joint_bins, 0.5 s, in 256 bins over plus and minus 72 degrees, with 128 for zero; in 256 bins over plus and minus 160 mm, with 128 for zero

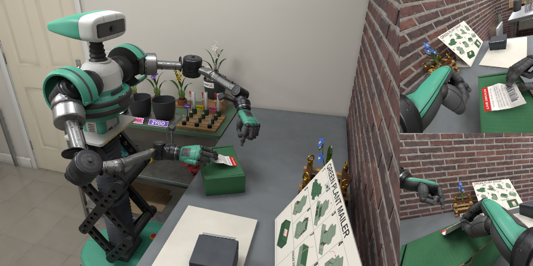R joints 47 41 -85 112 -43 -66 145, 515 -31 974, 71 52 -48, 70 -48 53, 0, tips 15 41 123, 23 51 125, 6 51 125, -10 43 56, -22 42 50. L joints 86 34 -94 69 122 -38 -23, 611 44 1011, -7 -36 -93, -71 68 -20, 0, tips 21 -44 80, 18 -48 125, 6 -43 74, -10 -41 66, -22 -39 60. Torso joints 331. Base. Camera 869 -1102 1650, -32 83 -45, 94 34 -4

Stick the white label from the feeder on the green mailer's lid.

127 129 128 130 128 127 128 0 128 128 128 128 128 128 128 128 128 128 128 128 128 128 128 128 128 128 128 128 128 128 0 128 128 128 128 128 128 128 128 128 128 128 128 128 128 128 128 128 128 128
